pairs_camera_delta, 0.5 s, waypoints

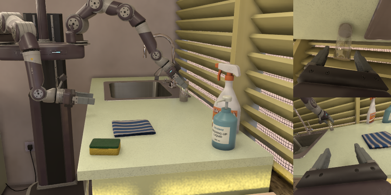R -254 6 1235, 95 10 30, 27 25 -93, 76. L 208 -73 1484, 69 71 9, 13 -25 96, 80. Camera 1315, 0 -97 -26

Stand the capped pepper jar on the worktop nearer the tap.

R: position x=+0 y=+0 z=+0 rotation rx=+0.0 ry=+0.0 rz=-0.1 | L: position x=-50 y=-60 z=-8
